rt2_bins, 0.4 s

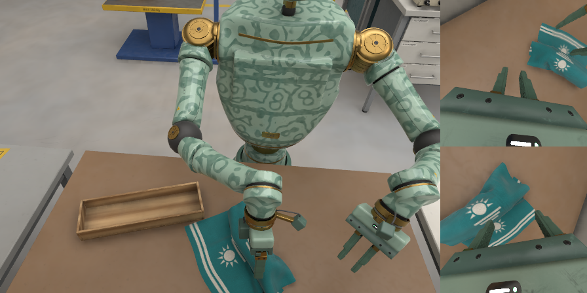R 588 -27 910, 22 3 -98, 96 16 22, 86. L 594 178 960, 37 -39 -84, -71 -70 1, 25. Base. Camera 935 -71 1627, -70 -9 -71, -13 99 0

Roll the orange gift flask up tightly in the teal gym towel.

0 102 129 122 124 156 169 69 128 128 128 128 128 128 196 128 128 128
